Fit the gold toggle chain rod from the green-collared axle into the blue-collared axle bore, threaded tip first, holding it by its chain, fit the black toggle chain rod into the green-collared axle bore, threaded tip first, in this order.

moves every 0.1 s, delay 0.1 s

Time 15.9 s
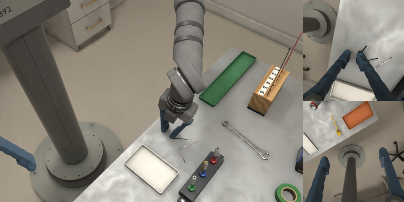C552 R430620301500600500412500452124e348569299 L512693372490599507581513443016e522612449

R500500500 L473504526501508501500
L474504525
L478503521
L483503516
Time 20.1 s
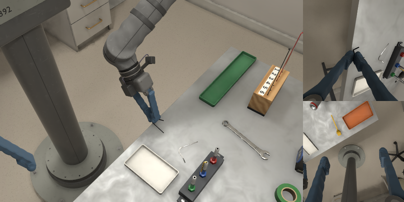C552 R430620301500600500412500452124e348569299 L503691381538586467565450443001e525585450

L515484487
L518476483
L518467481
L517459481
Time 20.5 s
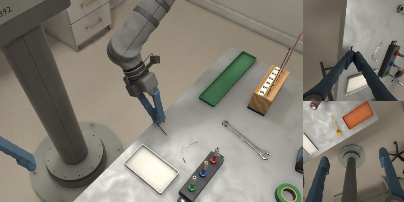C552 R430620301500600500412500452124e348569299 L507686377538587467565450443001e526582451

L514451482
L511445483
L509441482e493460505
L508439481
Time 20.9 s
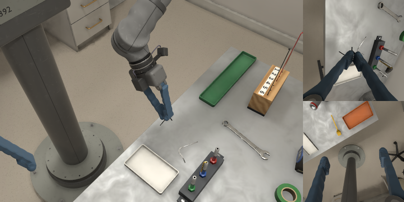C552 R430620301500600500412500452124e348569299 L512672371538586467565450443001e525573454

L508442476
L510447471
L513456463
L516466456
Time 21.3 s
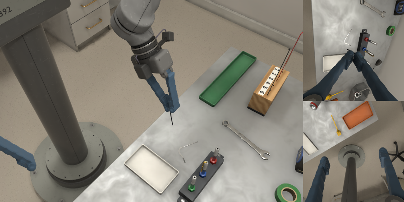C552 R430620301500600500412500452124e348569299 L515653364538586467565450443001e522561454

L518477449
L520486444
L520493444
L520498446
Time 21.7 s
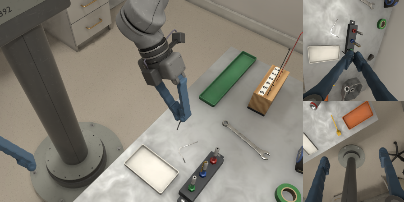C552 R430620301500600500412500452124e348569299 L520644348538587468566450443001e518559445

L518500452
L515501459
L512502468
L509502476
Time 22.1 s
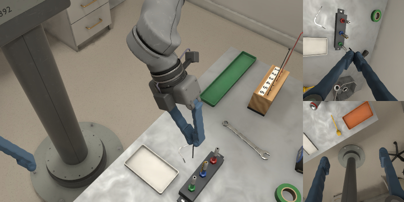C552 R430620301500600500412500452124e348569299 L526643332538587468566451443001e513564433

L506501484
L504500491
hold
L501500498
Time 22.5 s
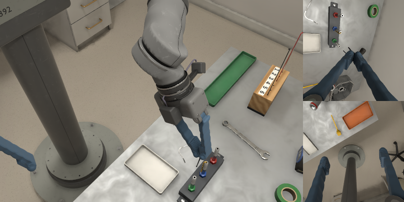C552 R430620301500600500412500452124e348569299 L528643326538587468566450443001e510567428

hold
hold
hold
hold
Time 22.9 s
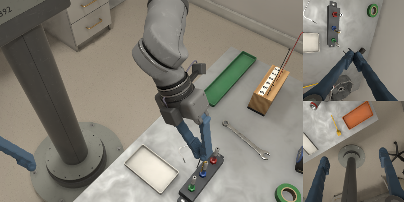C552 R430620301500600500412500452124e348569299 L528643325538587467565450443001e510567427

hold
hold
hold
hold
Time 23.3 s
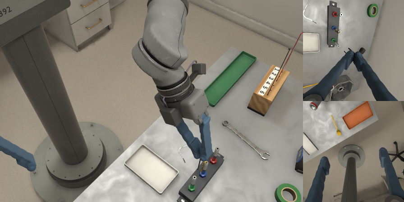C552 R430620301500600500412500452124e348569299 L528643325538587467565450443001e510567427

hold
hold
hold
hold
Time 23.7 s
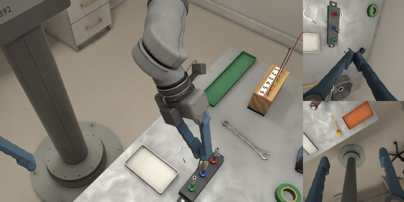C552 R430620301500600500412500452124e348569299 L528643325538587467565450443001e510567427

hold
hold
hold
hold
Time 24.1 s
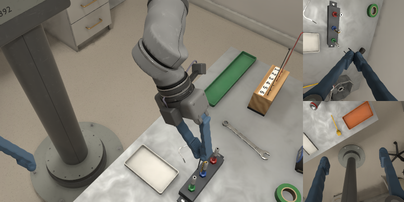C552 R430620301500600500412500452124e348569299 L528643325538587467565450443001e510567427

L500503500
L500507500
L499514500
L499519500
L499522500
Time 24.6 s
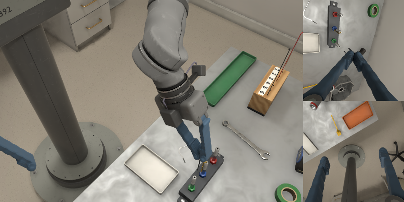C552 R430620301500600500412500452124e348569299 L528645325538587467566450443001e510568427

L499522500
L499519500
L500514500
L500508500
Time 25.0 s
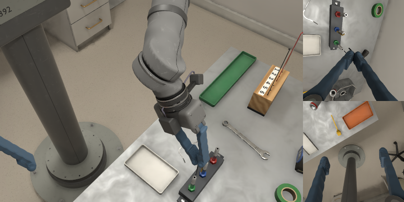C552 R430620301500600500412500452124e348569299 L528652325538587467565450443001e511572426

hold
hold
hold
hold
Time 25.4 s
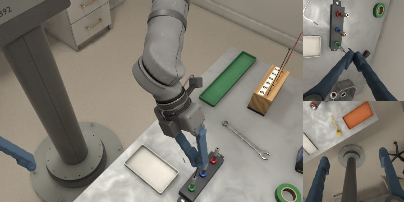C552 R430620301500600500412500452124e348569299 L528654325538587467565450443001e511573426

hold
hold
hold
hold
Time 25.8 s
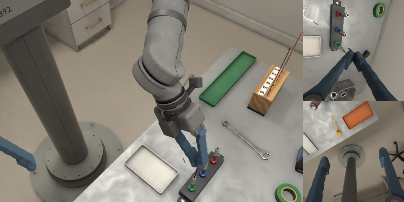C552 R430620301500600500412500452124e348569299 L528654325538587467565450443001e511573426

hold
hold
hold
hold
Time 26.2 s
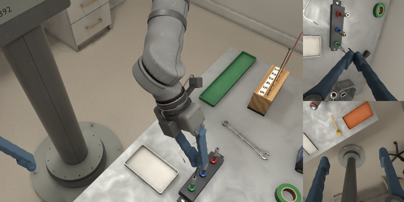C552 R430620301500600500412500452124e348569299 L528654325538587467565450443001e511573426

L500503500
L500505500
L500507500
L500507499
hold
